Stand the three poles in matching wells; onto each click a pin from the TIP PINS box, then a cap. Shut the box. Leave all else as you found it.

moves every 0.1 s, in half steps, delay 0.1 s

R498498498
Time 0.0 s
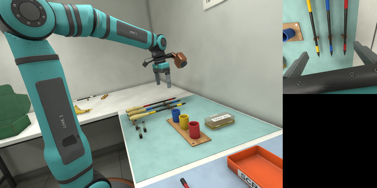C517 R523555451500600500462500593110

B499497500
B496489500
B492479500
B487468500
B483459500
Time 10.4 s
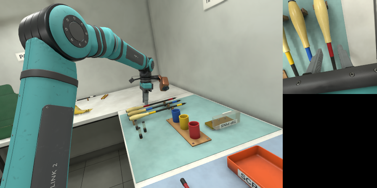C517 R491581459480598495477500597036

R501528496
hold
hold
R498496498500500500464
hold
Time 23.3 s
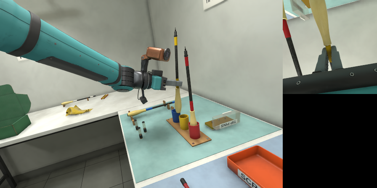C517 R534540393593528522477500597009

hold
R501500496500500498500
R498498498
hold
hold
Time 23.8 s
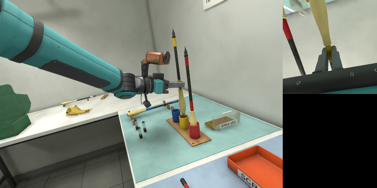C517 R536541391595521523477500597009

R498514498
R498532498
R498550498
R500556498
R498556498
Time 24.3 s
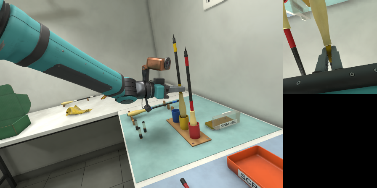C517 R536547391595521523477500597009

R498554498
R498544498
R498532498
R498518498
hold
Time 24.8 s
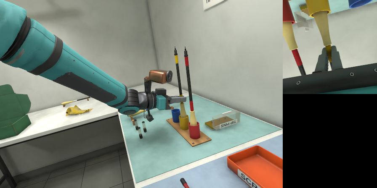C517 R536558391595521523477500597009

R500500498
hold
hold
R498496498500500500527
hold
hold
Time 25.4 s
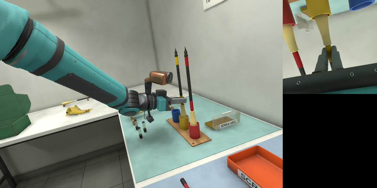C517 R536558391595521523477500597020

hold
R485496495
R459490488
R440490495499500508500
R433498512496500522500
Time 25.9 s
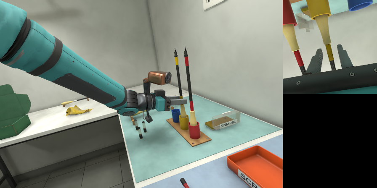C517 R532558390595521523477500597036

R441508534491500535500
R454516548490500543500
R463518554490500545500
R469518557490500545500
R469518555490498545500
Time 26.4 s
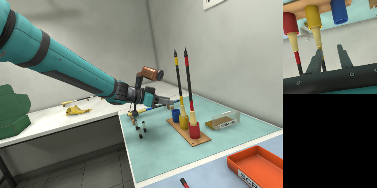C517 R521560399586547520477500597036

R469516555490498545500
R469518555492500545500
R469516555492500545500
R469516555489500547500
R467516555489500547500
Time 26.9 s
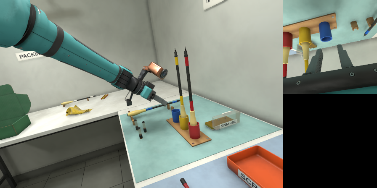C517 R515564410568571516477500597036

R467516555489500547500
R465516555492500545500
R465514555492500545500
R465512555490500545500
R465512555490500545500
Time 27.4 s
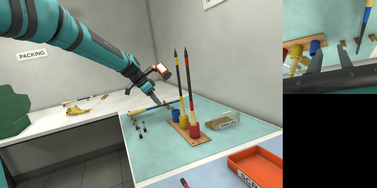C517 R509568422541591509477500597036

R465512555490500545500
R465510555492500545500
R465508555491500547500
R465508555489498547500
R466508553490498545500
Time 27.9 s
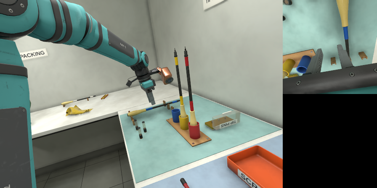C517 R501571434508600502477500597036

R471506547491500539500
R477504536494500531500
R483500523496500522500
hold
hold
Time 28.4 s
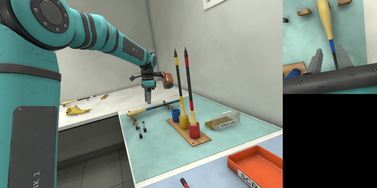C517 R496573444482598495476500597036

hold
hold
R500514498
R498532498
R498550498
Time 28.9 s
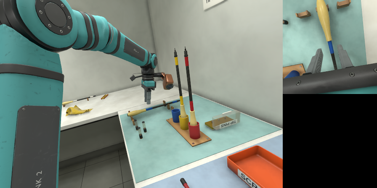C517 R495575444480598495476500597036

R498558498
R500554498
R500544498
R498526498
R498512498
